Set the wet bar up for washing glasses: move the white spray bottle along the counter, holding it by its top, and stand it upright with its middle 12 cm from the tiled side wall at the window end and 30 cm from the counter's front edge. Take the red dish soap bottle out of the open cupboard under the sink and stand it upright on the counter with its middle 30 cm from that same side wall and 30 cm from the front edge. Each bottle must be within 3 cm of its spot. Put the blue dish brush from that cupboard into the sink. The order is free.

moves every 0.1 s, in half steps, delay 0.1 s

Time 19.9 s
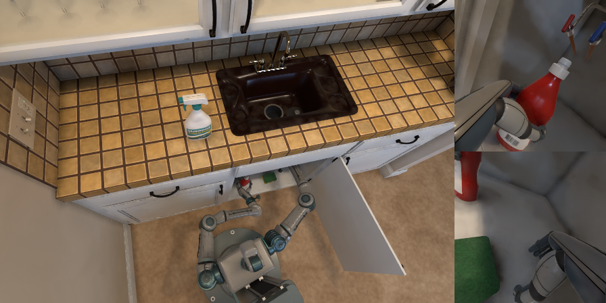C566 R606932416505600493419508558069t515505622i521590623m504590623r488590619l472591604e637853329 L558916376527538589596500471062t521482626i521396619m503414624r484412623l471399598e493874300

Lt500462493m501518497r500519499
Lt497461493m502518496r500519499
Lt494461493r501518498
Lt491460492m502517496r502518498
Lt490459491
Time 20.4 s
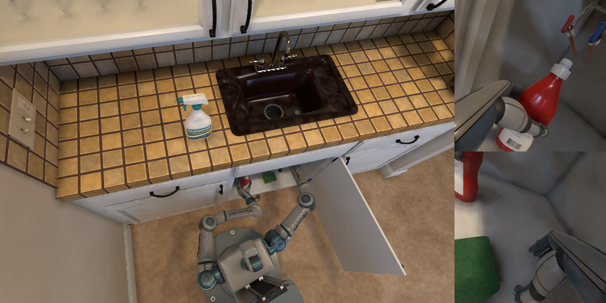C566 R606932416505600493419508558069t515505622i521590623m504590623r488590619l472591604e637853329 L558916376527537589596500471057t521484628i521404621m503420624r483420623l471398598e493874300

hold
hold
R498484501503494501500
R495464503504488500500
R494446510507482501500
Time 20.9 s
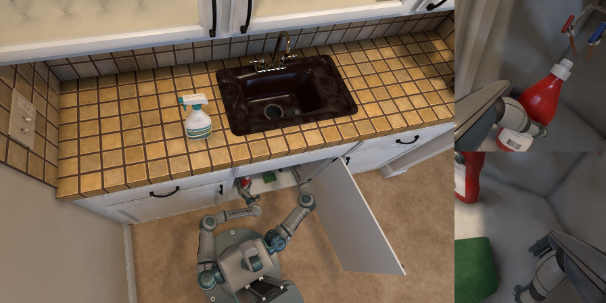C566 R606929417505600494417507555069t515505622i521590623m504590623r488590619l472591604e637853329 L558916376527537589596500471057t520484628i521405621m503420624r483420623l471398598e493874300

R499440519509476500500
R507452530509474500500
R517474539509476500500
R518494536507482501500
R514502529505488502500
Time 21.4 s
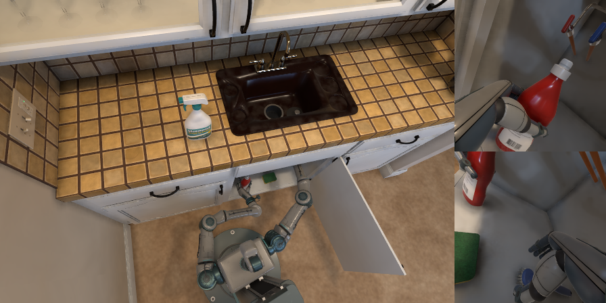C566 R608918424505600504407503537069t515505622i521590623m504590623r488590619l472591604e632851333 L558916376527537589596500471057t520484628i521405621m503420624r483420623l471398598e493874300

R510504518504492500500
hold
hold
R503512510501506502500
R506526519501512502500
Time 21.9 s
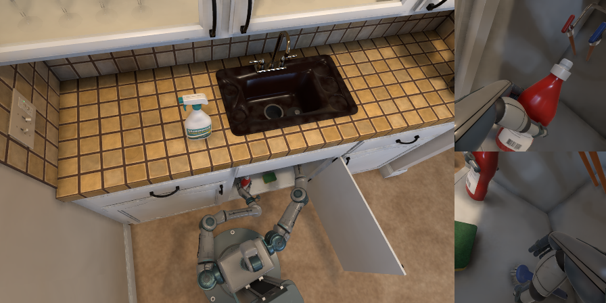C566 R610918428504600507405502533069t515505622i521590623m504590623r488590619l472591604e627853337 L558916376527537589596500471057t520484628i521405621m503420624r483420623l471398598e493874300

R506536524501514502500
R506536524502514504500
R506538519502512504500
R503536514503508501500
R502530508502504499500
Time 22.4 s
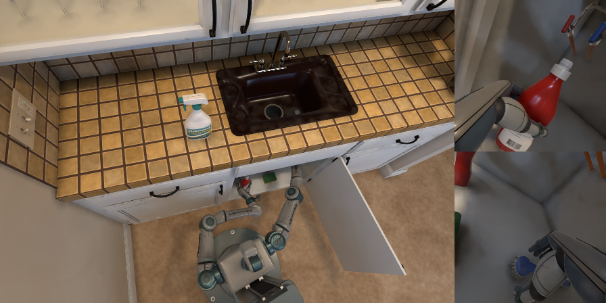C566 R611929434503600508410499544069t515505622i521590623m504590623r488590619l472591604e620861341 L558916376527537589596500471057t520484628i521405621m503420624r483420623l471398598e493874300

R502524504500502500500
R501514502
hold
R500500500
hold
Rt501507500i500497500m500494500
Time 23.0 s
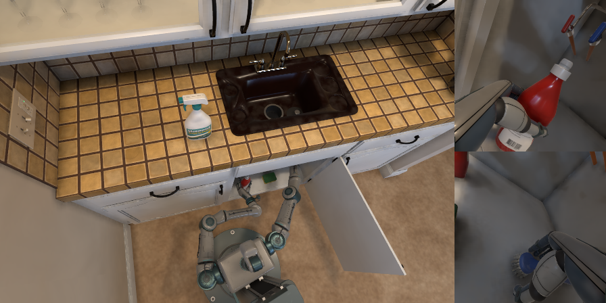C566 R611932434503600508410499545069t515505622i521590623m504590623r488590619l472591604e619863342 L558916376527537589596500471057t520484628i521405621m503420624r483420623l471398598e493874300

Rt503523500i500482501m500487501
Rt504537497i502486501m499492503
Rt504537494i501482499m500482496
Rt504536490i501482498m500482496
Rt504535488i500481499m501482495
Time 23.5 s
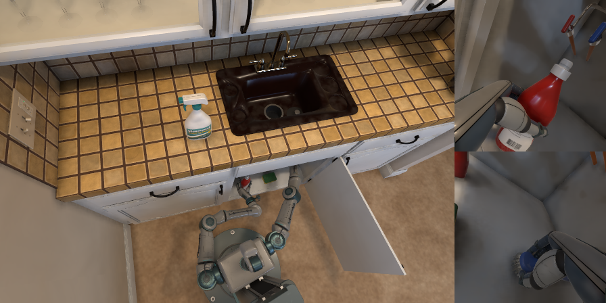C566 R611932434503600508410499545033t519530623i523581624m504576624r488590619l472591604e619863342 L558916376527537589596500471057t520484628i521405621m503420624r483420623l471398598e493874300

Rt502536488m501483495
Rt500536487
Rt498536486m500483494
Rt497537485
hold
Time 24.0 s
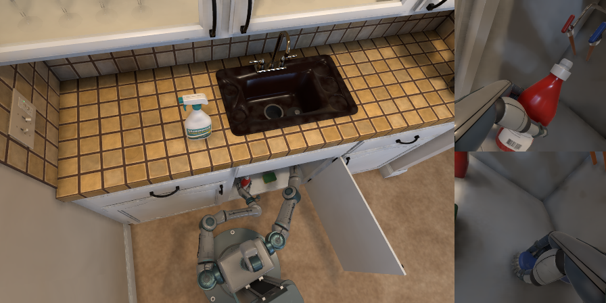C566 R611932434503600508411499545032t518531626i525581624m503575624r488590619l472591604e619863342 L558916376527537589596500471057t520484628i521405621m503420624r483420623l471398598e493874300

hold
R502478499 L499490498
R502454495499502498500 L500478496500502500500
R499438478495506496500 L502466487500506500500
R501438456492508493500 L506464478500510500500
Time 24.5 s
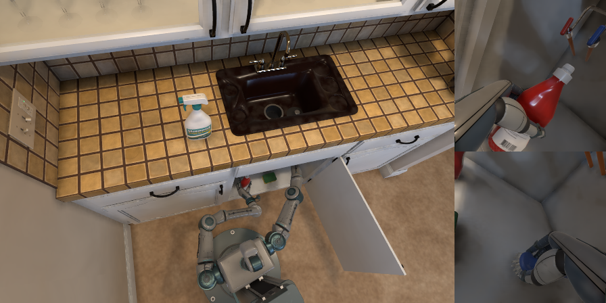C566 R612926433504600506411501546032t515532626i525581624m503576624r488590619l472591604e621859341 L558913376528538588595500470056t515484628i521405621m503421624r483421623l471398598e492872301

R501448431488512491500e586458432 L508468464500516500500e467484502
R500464413485516485500e589490421 L510478456500520500500
R498470405482518485500 L510484451500522500500
R497472403482518485500 L510486451500522500500
R495476404481518486500 L505488451500522500500
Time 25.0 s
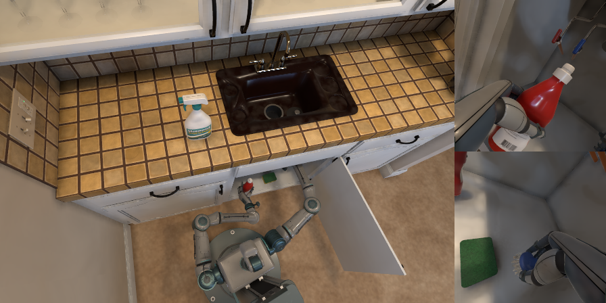C566 R612915411515598492419517556032t515532626i525581624m503576624r488590619l472591604e642852323 L560907364542538582589499454056t515484628i521405621m503421624r483421623l470398598e483868300

R494474405482520487500e533582452 L502492453502522499500
R495474404483522489500e522564453 L495494453502520499500
R497474399481522490500e516556455 L490494453501520502500
R489474401482522492500 L486496453501522502500
R485476406484524495500 L480498456500522500500
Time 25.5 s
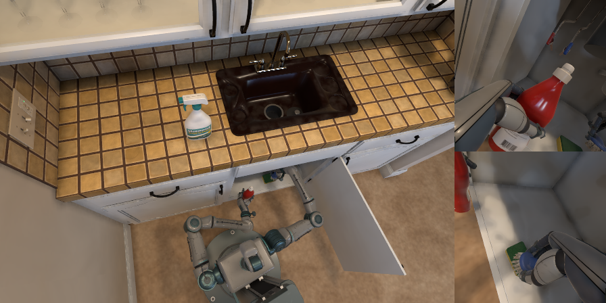C566 R609908384521594474433533567032t515532626i525581624m503576624r488590619l472591604e652873308 L560906351558537572578500437056t515484628i521405621m503421624r483421623l470398598e472865298

R481478403483524498500 L475500454500522500500
R479476404484524500500 L470500455500522500500e435506465
R476476406485524501500 L467502457500522500500
R473478405487526505500 L465504457500520500500
R470478409488526507500 L468504463500518500500
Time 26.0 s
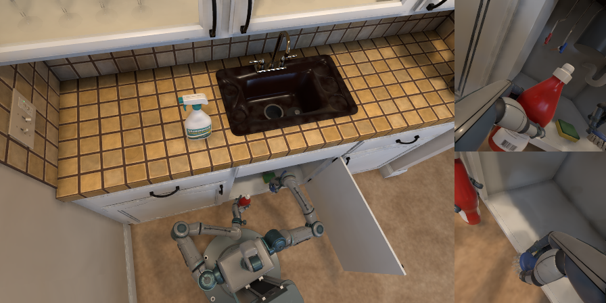C566 R602902358513590459450542576032t515532626i525581624m503576624r488590619l472591604e654881296 L552906338572537559563500423056t515484628i521405621m503421624r483421623l470398598e455865289

R470480412488526507500 L471504468500516500500
R473482421489522506500 L474502473501514502500
R478484435491518505500 L480500479501510502500
R482488451491514505500 L484502484498508501500
R489492467493508504500 L489502488498506501500
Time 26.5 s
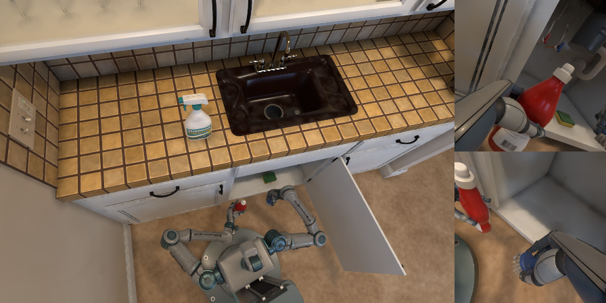C566 R594897336497587451466545583032t515532626i525581624m503576624r488590619l472591604e656883281 L546907329579537548552500415056t515484628i521405621m503421624r483421623l470398598e441863278

R495496482496504502500 L493500495
hold
hold
hold
R500498500 L499496498
R500492500 L499492498
